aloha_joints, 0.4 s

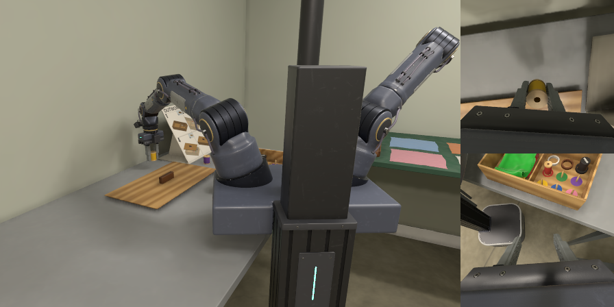R joints 54 35 31 94 -4 62 -115, 427 -321 170, 0 59 -81, 100 0 0, 60. L joints 28 69 -12 33 -6 68 20, 592 526 57, 0 0 -100, 76 -65 0, 32. Torso joints 581. Base. Camera -803 212 510, 95 -3 -30, -3 -100 1
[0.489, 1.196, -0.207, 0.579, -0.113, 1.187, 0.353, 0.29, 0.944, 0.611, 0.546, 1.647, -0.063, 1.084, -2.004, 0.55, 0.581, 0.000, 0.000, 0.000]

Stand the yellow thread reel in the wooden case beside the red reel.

[0.411, 1.027, -0.216, 0.858, -0.137, 1.094, 0.353, 0.23, 0.944, 0.611, 0.546, 1.647, -0.063, 1.084, -2.005, 0.55, 0.581, 0.000, 0.000, 0.000]
